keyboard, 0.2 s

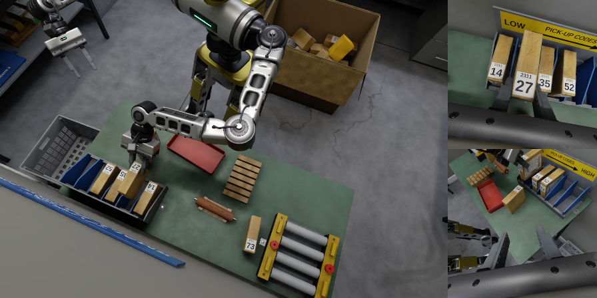R -443 716 586, 44 69 -58, -79 0 -61, 47. L -259 830 277, -24 79 -56, -92 0 39, 32. Base. Camera 987, 3 92 39, 100 -4 0

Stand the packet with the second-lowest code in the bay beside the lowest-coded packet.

L> a6 f19 s15 x4
